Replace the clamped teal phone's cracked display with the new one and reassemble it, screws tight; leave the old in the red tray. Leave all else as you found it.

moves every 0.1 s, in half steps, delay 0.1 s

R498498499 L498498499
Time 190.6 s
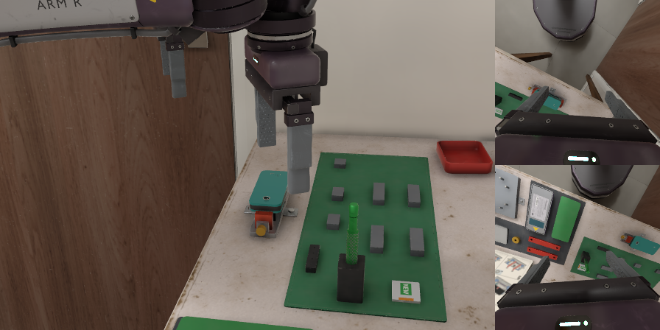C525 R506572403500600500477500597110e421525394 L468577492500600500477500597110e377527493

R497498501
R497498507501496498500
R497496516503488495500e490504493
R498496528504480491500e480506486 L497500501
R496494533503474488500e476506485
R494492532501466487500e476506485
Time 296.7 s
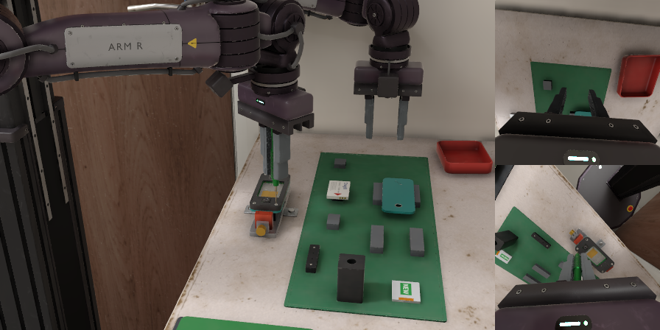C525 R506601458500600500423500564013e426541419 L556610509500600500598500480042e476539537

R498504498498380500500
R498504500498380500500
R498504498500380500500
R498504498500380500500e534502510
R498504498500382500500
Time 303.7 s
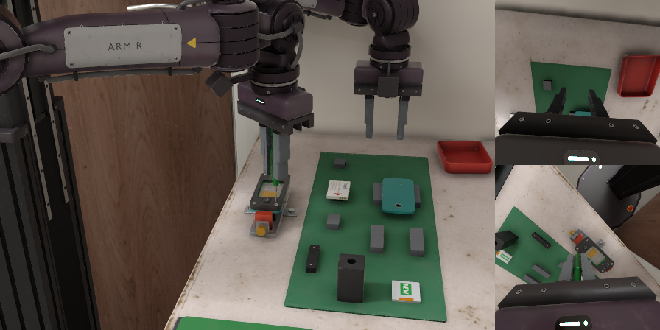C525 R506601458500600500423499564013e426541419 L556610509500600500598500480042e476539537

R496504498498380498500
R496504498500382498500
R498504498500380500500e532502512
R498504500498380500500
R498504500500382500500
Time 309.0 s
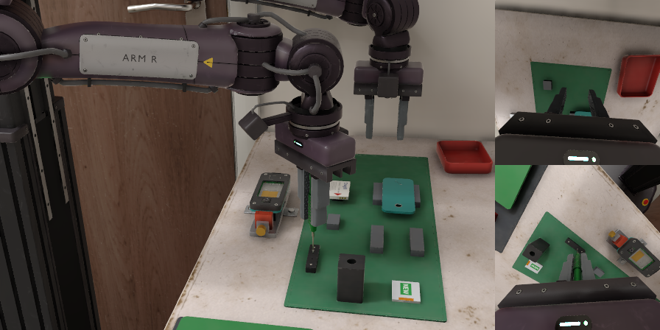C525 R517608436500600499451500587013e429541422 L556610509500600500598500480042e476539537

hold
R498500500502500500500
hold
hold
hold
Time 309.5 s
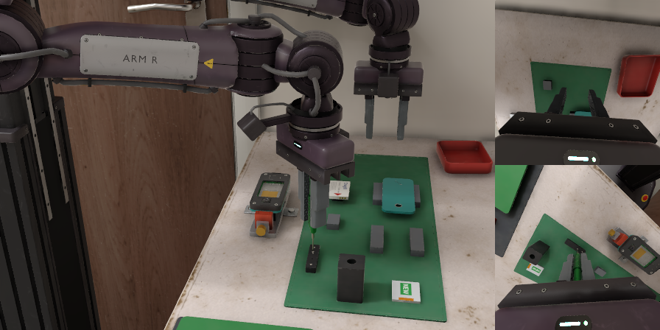C525 R517608436500600500451500587013e429541423 L556610509500600500598500480042e476539537

hold
hold
hold
hold
hold
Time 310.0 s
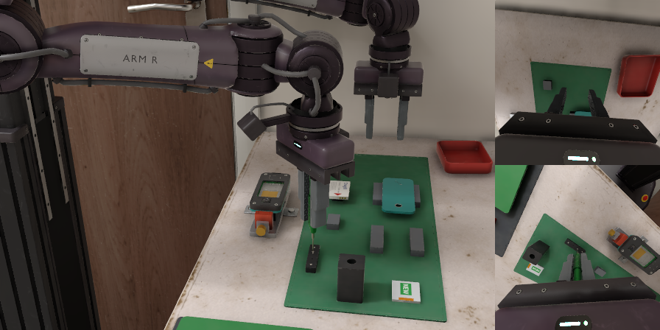C525 R517608436500600500451500587013e429541423 L556610509500600500598500480042e476539537

hold
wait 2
R500500500
R500502500
hold
hold
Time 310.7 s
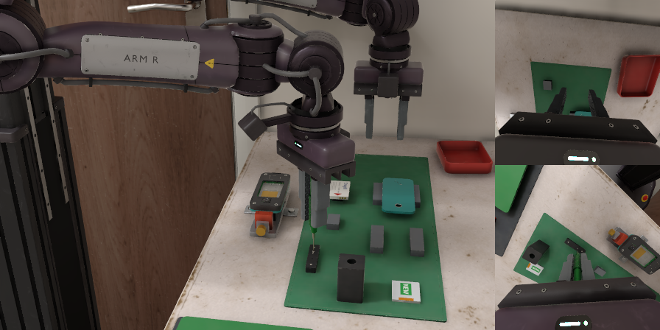C525 R518608437500600500451500587013e429541424 L556610509500600500598500480042e476539537

hold
hold
R496498498
R496496498
R498498498
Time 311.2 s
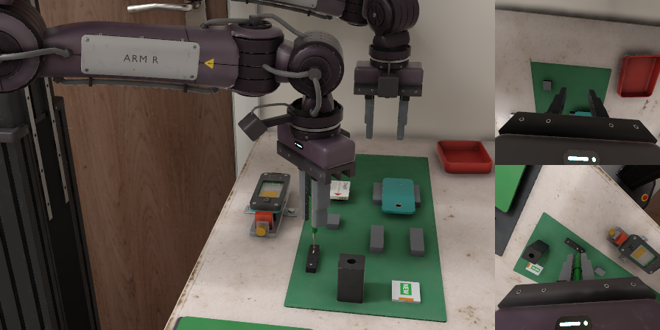C525 R518608436500600500451500587013e429541423 L556610509500600500598500480042e476539537

R500500498
R498502500
hold
hold
hold
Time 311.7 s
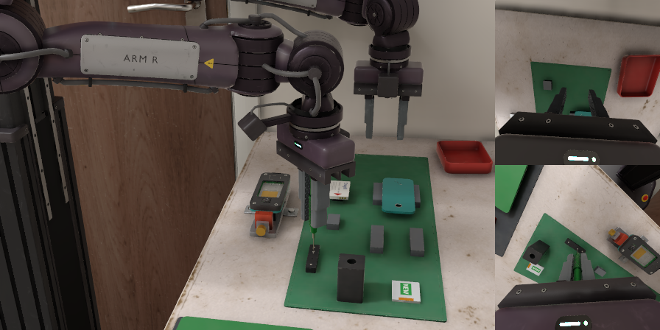C525 R518608436500600500451500587013e429541423 L556610509500600500598500480042e476539537

hold
R498498500
hold
hold
R498500500
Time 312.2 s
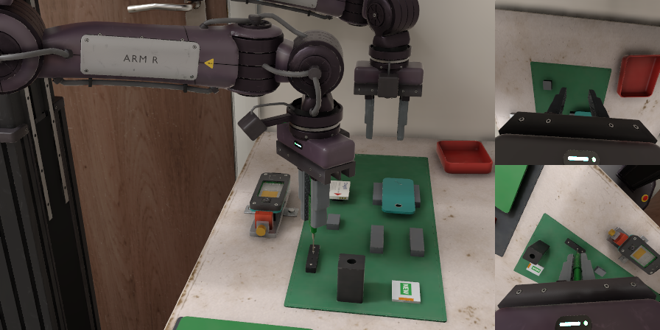C525 R518608436500600500451500587013e429541423 L556610509500600500598500480042e476539537

hold
hold
hold
R498498500
R498496500
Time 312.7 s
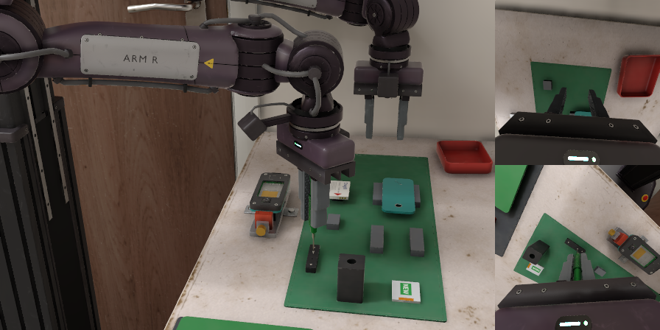C525 R518608436500600500451500587013e429541423 L556610509500600500598500480042e476539537

R498498500
R498502500
hold
hold
hold
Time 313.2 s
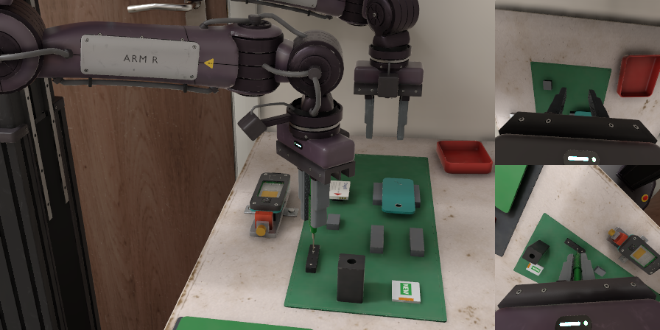C525 R518608436500600500451500587013e429541423 L556610509500600500598500480042e476539537

R500498498
R500496498
R498498500
R498502500
R498502500
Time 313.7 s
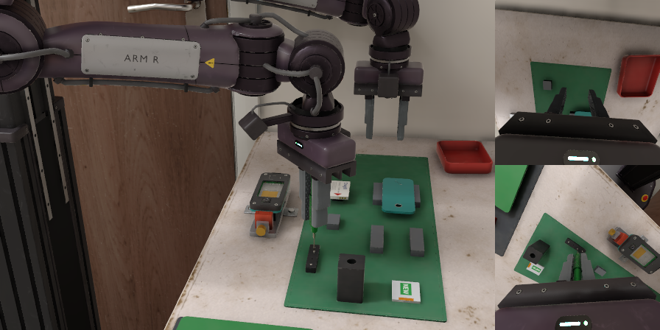C525 R518608436500600500451500587013e429541423 L556610509500600500598500480042e476539537

hold
hold
hold
R498498500
R498496500
